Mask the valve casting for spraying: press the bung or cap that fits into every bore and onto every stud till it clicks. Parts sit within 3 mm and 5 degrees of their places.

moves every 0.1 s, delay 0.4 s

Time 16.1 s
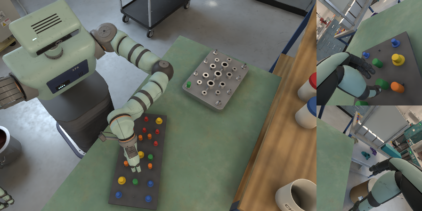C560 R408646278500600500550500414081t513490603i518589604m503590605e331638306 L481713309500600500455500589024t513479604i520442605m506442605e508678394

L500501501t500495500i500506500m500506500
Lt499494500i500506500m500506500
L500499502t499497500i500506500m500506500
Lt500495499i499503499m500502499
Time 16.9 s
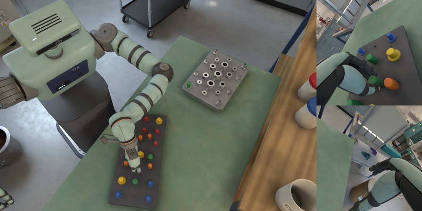C560 R408646278500600500550500414081t513490603i518589604m503590605e331638306 L481718309500600500455500589013t513476605i521450606m506449606e508682395

L501479503t502480492
L509469509500497501500
L519465516500493501500
L531473524500491500500
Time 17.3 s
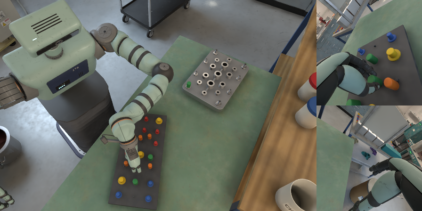C560 R409646278500600500550500414081t513490603i518589604m503590605e331638306 L481718309500600500455500589011t513472604i520450605m505449605e508682395

L539485531500490500500
L543493534500489500500
L544497535501489500500
L544499534501490500500
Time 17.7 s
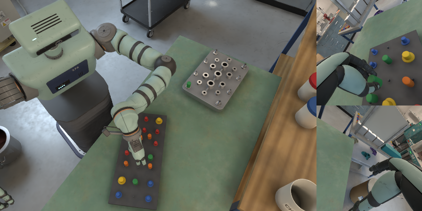C560 R408646278500600500550500414081t513490603i518589604m503590605e331638306 L487705314500600500449500586010t513472604i520450605m504449605e511675398

L544499534501490500500
L543499535500489500500
L543498534500489499500
L543498534501489499500
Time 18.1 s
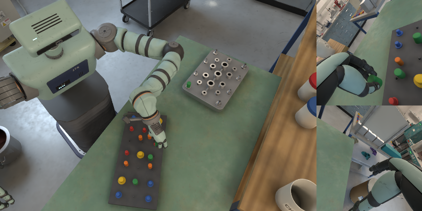C560 R409646278500600500550500414081t513490603i518589604m503590605e331638306 L506703329500600500436500577010t513472604i521450605m504449605e519672413

L543499534501490500500
L543499534500490500500t501481492i497512495
L543498534500489500500
L543498534500489500500
